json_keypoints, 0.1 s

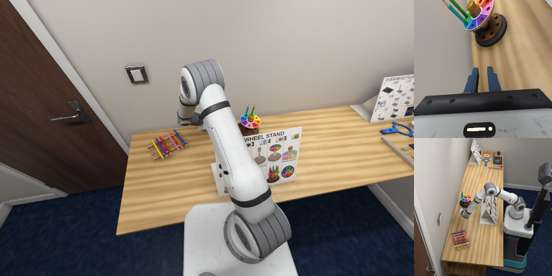R 633 54 127, 35 -73 -59, -87 -2 -50, 17. Base. Camera -1 145 784, 62 -4 -78, -7 -100 0
{"arm": {"points": [590.7, 141.4, 197.0, 648.8, 54.1, 136.0, 616.8, 53.5, 117.5]}, "base": [0.0, 0.0, 0.000]}

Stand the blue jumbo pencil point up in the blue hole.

{"arm": {"points": [588.9, 181.4, 204.3, 637.9, 102.2, 126.4, 606.9, 109.9, 107.8]}, "base": [0.1, 0.0, 0.000]}
